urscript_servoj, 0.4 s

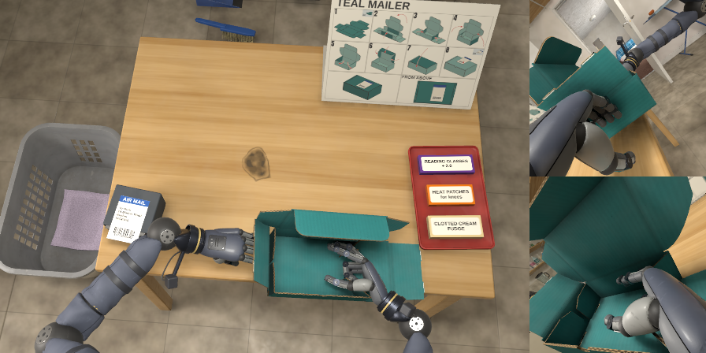R joints -18 15 5 111 97 -50 2, 414 -121 818, 5 99 -12, 100 -5 5, 61, tips 17 32 126, 24 105 125, 8 110 125, -10 40 66, -22 39 59. L joints 31 46 -45 104 108 -58 -66, 429 80 815, -1 -45 -89, 4 89 -45, 56, tips 15 -12 125, 21 -82 126, 4 -84 125, -12 -82 121, -27 -84 109. Torso joints 626. Base. Camera 95 11 2124, 39 3 -92, 5 -100 -1
servoj([-0.3144, 0.2551, 0.0898, 1.9460, 1.6991, -0.8707, 0.0375]) # right
rq_move(94) # right
set_thumb([0.017, 0.032, 0.126]) # right
set_index([0.024, 0.105, 0.125]) # right
set_middle([0.008, 0.110, 0.125]) # right
set_ring([-0.010, 0.040, 0.066]) # right
set_little([-0.022, 0.039, 0.059]) # right
servoj([0.5429, 0.7944, -0.7824, 1.8195, 1.8864, -1.0204, -1.1493]) # left
rq_move(107) # left
set_thumb([0.015, -0.012, 0.125]) # left
set_index([0.021, -0.082, 0.126]) # left
set_middle([0.004, -0.084, 0.125]) # left
set_ring([-0.012, -0.082, 0.121]) # left
set_little([-0.027, -0.084, 0.109]) # left
set_torso([0.626])
set_base([0.000, 0.000, 0.0000])

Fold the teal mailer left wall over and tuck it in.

servoj([-0.3106, 0.2555, 0.0853, 1.9318, 1.7031, -0.8766, 0.0480]) # right
set_thumb([0.016, 0.031, 0.126]) # right
set_index([0.024, 0.105, 0.124]) # right
set_middle([0.004, 0.109, 0.125]) # right
set_ring([-0.010, 0.041, 0.066]) # right
set_little([-0.021, 0.039, 0.059]) # right
servoj([0.5257, 0.8490, -0.7566, 1.7929, 1.9679, -1.0527, -1.2263]) # left
rq_move(106) # left
set_thumb([0.016, -0.013, 0.125]) # left
set_index([0.021, -0.081, 0.125]) # left
set_ring([-0.012, -0.082, 0.122]) # left
set_little([-0.027, -0.085, 0.109]) # left
set_base([0.000, 0.000, 0.0001])
